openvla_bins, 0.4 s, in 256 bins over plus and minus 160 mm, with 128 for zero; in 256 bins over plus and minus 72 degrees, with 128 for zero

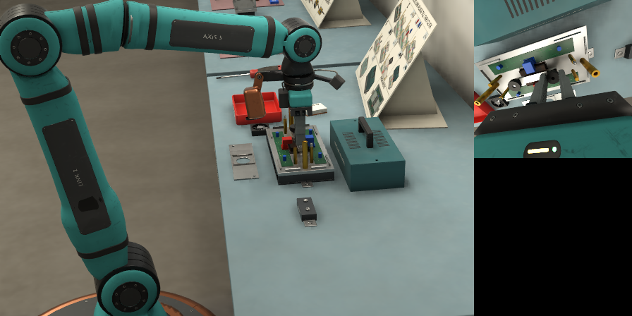R 141 -47 1711, 6 90 43, 1 43 -90, 23. Base. Camera 782, -5 -90 -43

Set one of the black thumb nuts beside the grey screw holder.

130 106 106 128 130 129 1 128 128 128
